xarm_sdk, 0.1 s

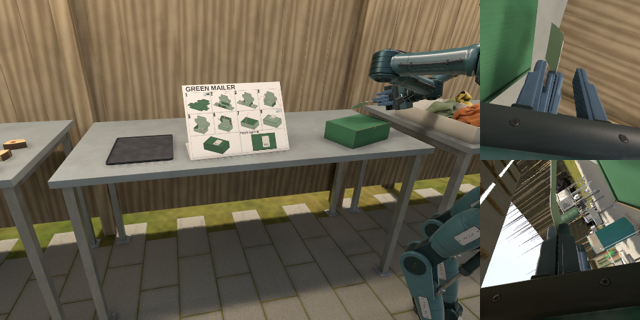R 509 -113 188, 34 94 -5, -33 6 -94, 0. L 475 -70 205, 92 -19 -35, 34 -8 94, 32. Base. Camera -29 1203 475, 67 -61 -42, -67 -74 1
right.set_servo_cartesian([509.2, -112.9, 187.7, -93.3, 19.2, -21.0])
right.set_gripper_position(3)
left.set_servo_cartesian([474.5, -70.0, 204.7, 110.6, -0.2, 78.0])
left.set_gripper_position(248)
base.move(0.0, 0.0, 0.0)

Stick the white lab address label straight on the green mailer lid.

right.set_servo_cartesian([509.1, -113.3, 187.8, -93.3, 19.2, -21.0])
right.set_gripper_position(0)
left.set_servo_cartesian([491.3, -73.7, 197.8, 110.6, -0.2, 78.1])
left.set_gripper_position(225)
